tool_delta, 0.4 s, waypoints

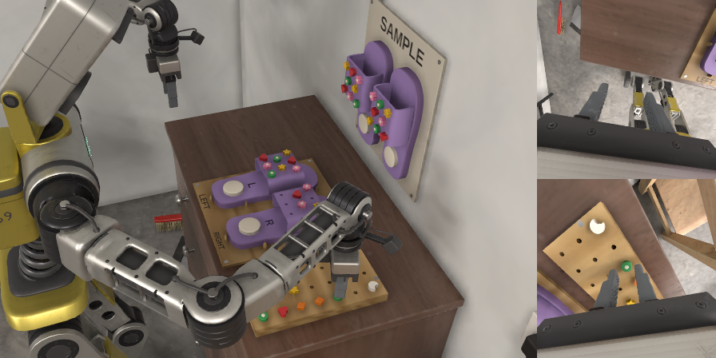R 135 880 728, 0 100 0, -3 0 -100, 26. L -240 780 1235, 0 100 0, 31 0 -95, 56. Base. Camera 920, 0 65 76, 100 0 0

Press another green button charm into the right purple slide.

R500500525500500500500 L500500500 B500500500
